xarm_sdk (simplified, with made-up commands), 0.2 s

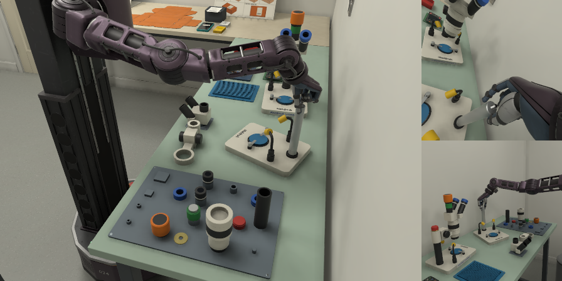R 683 -76 186, 0 -1 -100, 70 71 0, 5, tips -1 25 105, 27 49 105, 5 37 59, -8 34 53, -18 34 48. Base. Camera 672 -918 651, -23 78 -59, 96 28 0
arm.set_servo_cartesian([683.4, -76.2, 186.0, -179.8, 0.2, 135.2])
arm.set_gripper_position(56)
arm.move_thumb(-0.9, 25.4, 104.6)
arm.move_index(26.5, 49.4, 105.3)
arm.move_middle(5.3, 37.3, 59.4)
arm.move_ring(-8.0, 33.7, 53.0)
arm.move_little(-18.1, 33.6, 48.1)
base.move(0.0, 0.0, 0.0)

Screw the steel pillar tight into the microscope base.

arm.set_servo_cartesian([683.4, -76.0, 186.1, -179.8, 0.2, 135.2])
arm.set_gripper_position(0)
arm.move_thumb(10.2, 36.4, 103.1)
arm.move_index(19.3, 38.3, 101.8)
arm.move_middle(5.3, 37.2, 58.9)
arm.move_ring(-8.0, 33.8, 52.4)
arm.move_little(-17.8, 33.6, 47.8)
base.move(-0.1, 0.1, 0.0)
